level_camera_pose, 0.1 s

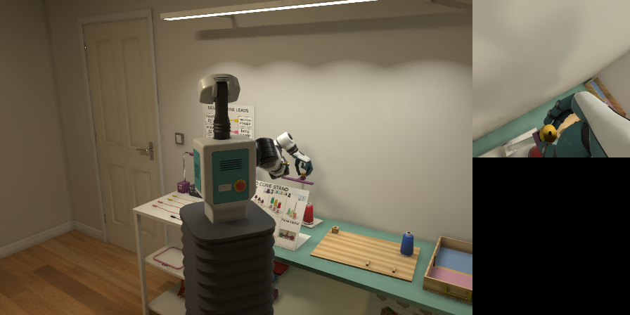R 369 641 2026, -1 100 -1, 99 0 -10, 24, tips 15 28 124, 23 66 125, 6 67 125, -10 43 56, -22 41 51. Base. Camera 912, 0 26 97, 100 2 0
R592660757499600499599500490024t500500500i500500500m500500500r500500500l500500500 B500500500

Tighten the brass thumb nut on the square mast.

R592660757500600499599501517030t500497500i500504500m500503500
